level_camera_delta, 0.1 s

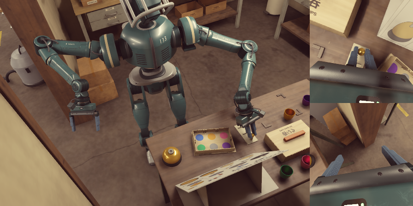R -444 939 722, -3 82 -58, -100 -1 5, 110. L 367 1094 731, 25 87 -43, -87 0 -49, 20. Base. Camera 1145, -9 74 67, 99 11 0

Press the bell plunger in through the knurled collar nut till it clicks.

L500490500500500500490 B500500500
